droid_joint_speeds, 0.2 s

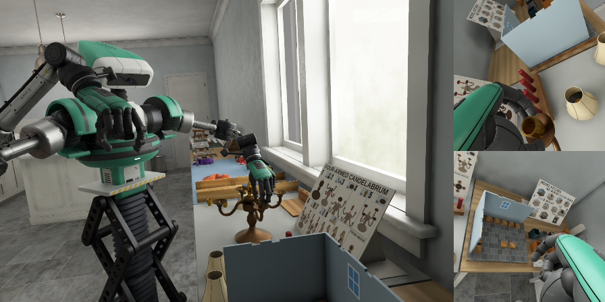R joints 47 70 -10 115 77 -95 20, 435 -335 463, -1 0 -100, 98 18 -1, 40, tips 15 9 117, 15 85 118, 6 43 74, -10 40 66, -22 39 59. L joints 60 56 -71 106 61 -53 18, 500 154 199, -1 0 -100, -83 56 1, 36, tips 16 -22 124, 24 -72 126, 6 -73 126, -10 -41 66, -21 -39 59. Torso joints 360. Base. Camera 957 -727 538, -54 83 -16, 84 54 -8

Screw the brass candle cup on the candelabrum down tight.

[0.00, 0.00, 0.00, 0.00, 0.00, 0.00, 0.00, 0.58, 0.000, 0.000, 0.000, 0.000, 0.000, 0.000, 0.000, 0.000, 0.000, 0.000, 0.000, 0.000, 0.000, 0.000, 0.000, -0.15, -0.29, 0.07, 0.32, -1.41, -1.09, 2.46, 0.63, 0.000, 0.000, 0.000, 0.000, 0.000, 0.000, 0.000, 0.000, 0.000, 0.000, 0.000, 0.000, 0.000, 0.000, 0.000, 0.000, 0.000, 0.000, 0.00]
